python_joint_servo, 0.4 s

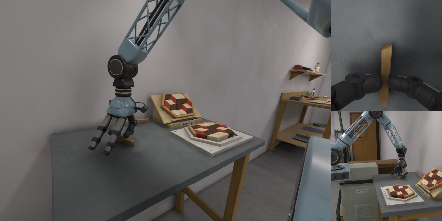R joints 13 40 23 108 -25 37 -87, 697 52 24, 1 0 -100, -37 93 -1, 6, tips 0 -18 159, 30 121 160, 0 12 161, -30 125 157. Torso joints 506. Base. Camera 183 343 295, 68 -69 -24, -70 -71 7
arm.servo_j([0.220, 0.695, 0.393, 1.877, -0.429, 0.646, -1.517])
arm.gripper.move(0.006)
arm.move_thumb(0.000, -0.018, 0.159)
arm.move_index(0.030, 0.121, 0.160)
arm.move_middle(0.000, 0.012, 0.161)
arm.move_ring(-0.030, 0.125, 0.157)
torso.move(0.506)
base.move(0.000, 0.000, 0.000)

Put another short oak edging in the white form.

arm.servo_j([0.222, 0.690, 0.397, 1.877, -0.426, 0.652, -1.519])
arm.gripper.move(0.000)
arm.move_thumb(0.000, -0.015, 0.156)
arm.move_index(0.030, 0.114, 0.166)
arm.move_middle(0.000, 0.006, 0.157)
arm.move_ring(-0.030, 0.117, 0.164)
